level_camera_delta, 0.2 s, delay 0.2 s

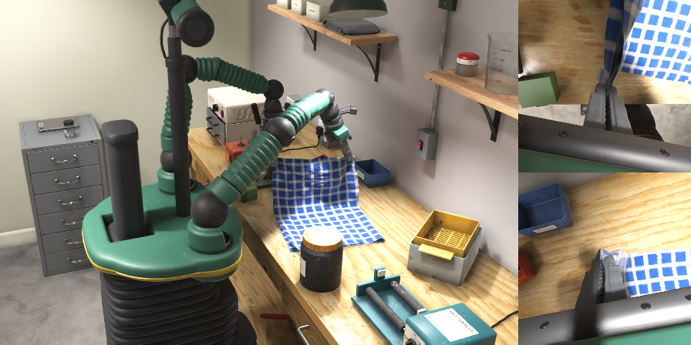R 326 867 1989, 41 89 18, 33 4 -94, 5. L 55 870 1939, 2 100 -9, 19 -10 -98, 3. Base. Camera 1964, 0 42 91, 100 0 0

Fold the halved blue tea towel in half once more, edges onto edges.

R509500458493506508495 L508500459491500499497 B500500500
